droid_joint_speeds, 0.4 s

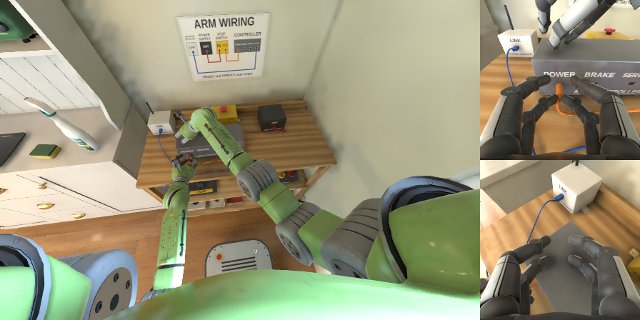R joints -28 22 50 25 38 -68 80, 661 193 126, 42 54 -73, 79 -61 1, 27, tips 18 -21 146, 18 22 146, -18 21 146, -18 -21 146. L joints -1 -42 46 85 8 -21 93, 557 188 66, 95 -2 -33, -2 -100 0, 29, tips 18 22 146, 18 -22 147, -18 -9 147, -18 9 147. Torso joints 694. Base. Camera 96 -10 727, 53 -7 -84, -14 -99 0

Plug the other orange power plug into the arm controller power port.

[0.00, -0.02, 0.01, 0.01, 0.00, 0.00, 0.00, 0.78, 0.000, 0.000, 0.000, 0.000, 0.000, 0.000, 0.000, 0.000, 0.000, 0.000, -0.003, 0.000, 0.01, 0.03, 0.00, -0.02, 0.02, -0.01, -0.02, 0.77, 0.000, 0.000, 0.000, 0.000, 0.000, 0.000, 0.000, 0.000, 0.000, 0.000, 0.000, 0.000, 0.000, 0.000, 0.000, 0.000]
